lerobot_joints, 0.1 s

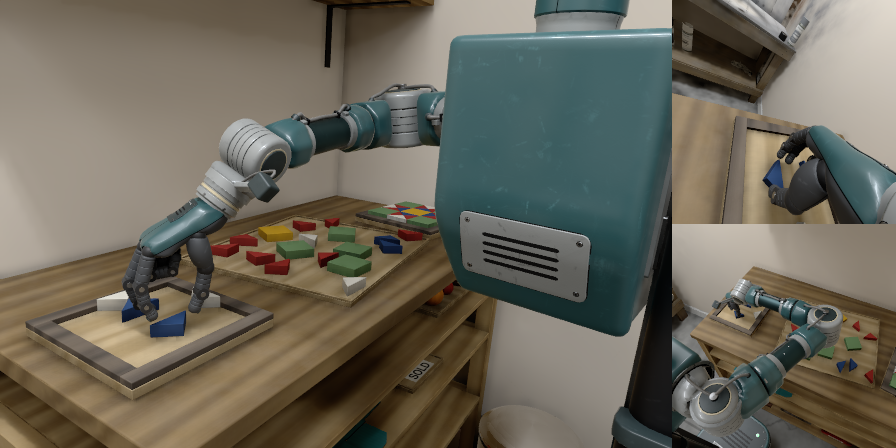R joints 87 17 -98 108 65 -48 34, 433 181 54, 1 3 -100, 39 92 3, 38, tips 15 20 124, 24 73 125, 6 73 125, -10 40 64, -22 39 58. Torso joints 647. Base. Camera -108 495 330, 64 -73 -26, -74 -67 5
{"j1.pos": 87.5, "j2.pos": 16.7, "j3.pos": -97.9, "j4.pos": 107.9, "j5.pos": 64.5, "j6.pos": -48.0, "j7.pos": 33.6, "grip.pos": 39, "thumb_x.pos": 14.9, "thumb_y.pos": 20.5, "thumb_z.pos": 124.3, "index_x.pos": 24.3, "index_y.pos": 73.0, "index_z.pos": 125.4, "middle_x.pos": 5.8, "middle_y.pos": 73.4, "middle_z.pos": 125.2, "ring_x.pos": -9.7, "ring_y.pos": 40.5, "ring_z.pos": 63.7, "little_x.pos": -21.6, "little_y.pos": 39.1, "little_z.pos": 58.1, "t1.pos": 647.2, "forward.pos": 0.0, "left.pos": 0.0, "turn_left.pos": 0.0}

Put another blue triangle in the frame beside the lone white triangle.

{"j1.pos": 90.7, "j2.pos": 21.1, "j3.pos": -97.6, "j4.pos": 111.1, "j5.pos": 68.2, "j6.pos": -48.1, "j7.pos": 32.4, "grip.pos": 39, "thumb_x.pos": 15.0, "thumb_y.pos": 20.6, "thumb_z.pos": 124.4, "index_x.pos": 24.2, "index_y.pos": 73.0, "index_z.pos": 125.4, "middle_x.pos": 5.7, "middle_y.pos": 73.7, "middle_z.pos": 125.1, "ring_x.pos": -9.7, "ring_y.pos": 40.5, "ring_z.pos": 65.7, "little_x.pos": -21.4, "little_y.pos": 39.1, "little_z.pos": 58.4, "t1.pos": 644.5, "forward.pos": -0.1, "left.pos": 0.0, "turn_left.pos": 0.0}
